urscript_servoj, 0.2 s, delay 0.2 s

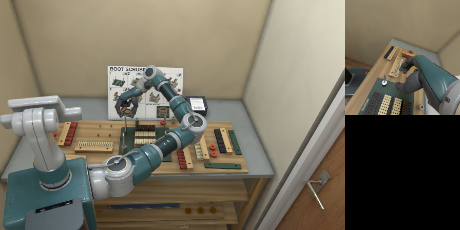R joints 86 70 -74 85 130 -90 -42, 471 -288 218, -31 18 -93, 37 93 5, 33, tips 15 23 124, 23 71 125, 6 71 125, -10 40 66, -21 39 60. Torso joints 680. Base. Camera -437 -106 996, 70 -32 -64, -36 -93 7
servoj([1.4992, 1.2212, -1.2921, 1.4782, 2.2775, -1.5733, -0.7410])
rq_move(166)
set_thumb([0.015, 0.023, 0.124])
set_index([0.023, 0.071, 0.125])
set_middle([0.006, 0.071, 0.125])
set_ring([-0.010, 0.040, 0.066])
set_little([-0.021, 0.039, 0.060])
set_torso([0.680])
set_base([0.000, 0.000, 0.0000])

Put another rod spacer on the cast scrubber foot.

servoj([1.5265, 1.2475, -1.3699, 1.4608, 1.9602, -1.1954, -0.4927])
set_thumb([0.015, 0.022, 0.124])
set_middle([0.006, 0.070, 0.125])
set_little([-0.021, 0.039, 0.059])
set_base([0.000, 0.000, -0.0003])
